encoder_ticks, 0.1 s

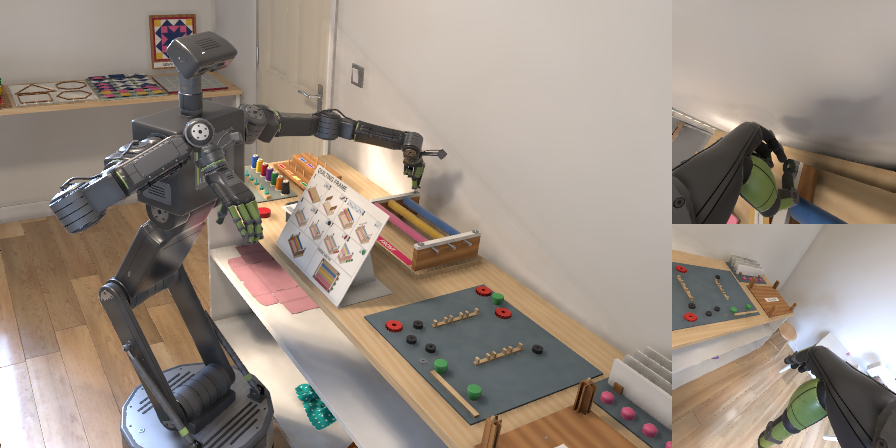R joints 96 69 -62 129 -101 98 -120, 401 -268 1172, 0 0 -100, 100 -8 0, 96, tips 15 -12 123, 21 106 124, 4 106 125, -13 107 122, -28 104 102. L joints 57 72 -60 52 46 -80 89, 394 747 928, 0 0 -100, 25 -97 0, 9, tips 18 -26 107, 19 -57 109, 7 -44 66, -10 -42 58, -22 -41 53. Torso joints 460. Base. Camera 1258 -1332 1857, -44 78 -44, 85 52 6
3142,2834,1339,3517,901,3162,686,96,15,-12,123,21,106,124,4,106,125,-13,107,122,-28,104,102,2701,2866,1360,2643,2573,1139,3057,9,18,-26,107,19,-57,109,7,-44,66,-10,-42,58,-22,-41,53,460,0,0,2048

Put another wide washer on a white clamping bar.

3142,2834,1339,3517,901,3162,686,96,15,-12,123,21,106,124,4,106,125,-13,107,122,-28,104,102,2697,2868,1360,2648,2575,1140,3061,0,18,-28,105,20,-52,106,7,-44,66,-10,-42,59,-21,-41,53,460,0,0,2048
